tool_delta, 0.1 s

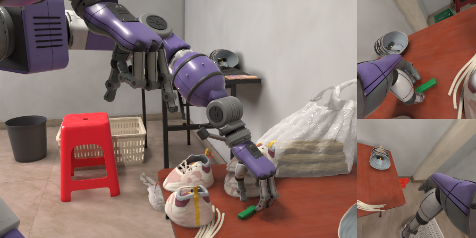R -58 115 486, 0 100 0, 84 0 -55, 72, tips 15 -12 123, 16 105 124, 6 43 75, -10 40 66. L 174 414 709, 0 100 0, -69 0 72, 32, tips 15 -23 124, 24 -70 125, 6 -70 125, -10 -40 66. Camera 444, 0 29 96, 100 0 0

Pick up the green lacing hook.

R500500500t500500500i500500500m500500500r500500500 L500500506500500500501t500500500i500500500r500500500
